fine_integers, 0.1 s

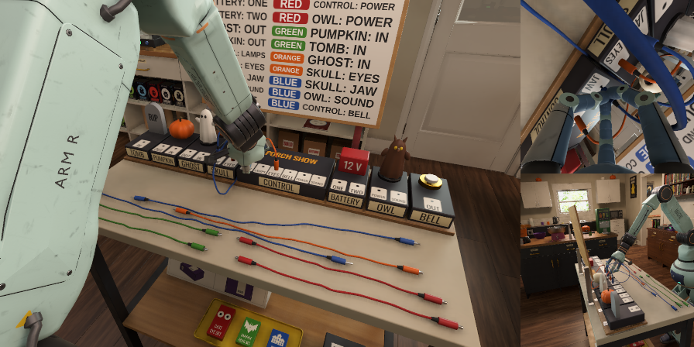R 586 47 78, 66 21 -72, 71 16 69, 1, tips 0 -5 141, 10 2 144, -10 2 144. Base. Camera -41 -224 491, 77 30 -56, 36 -93 0
58562,4716,7811,15942,20316,8521,71,0,-471,14125,1009,170,14370,-986,235,14362,0,0,0

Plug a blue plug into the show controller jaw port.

58460,4690,7275,15961,20334,8483,106,0,257,13699,-1000,-627,13067,1002,-586,13055,7,-8,0
